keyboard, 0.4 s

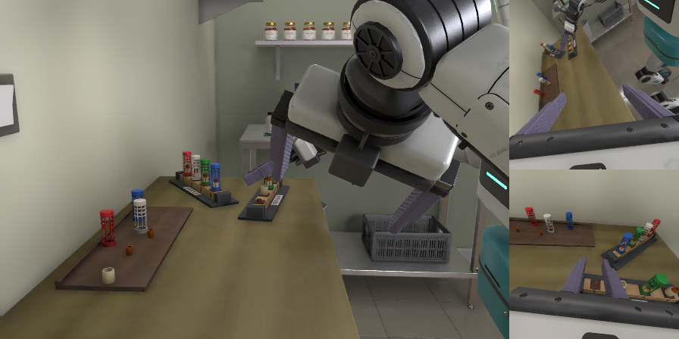R -5 251 1029, -83 53 18, 21 0 98, 35. L 92 136 481, -1 62 78, 90 35 -27, 128. Base. Camera 1196, 0 22 98, 100 0 0

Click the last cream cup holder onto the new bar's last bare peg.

R> a47 r1 s81 q6
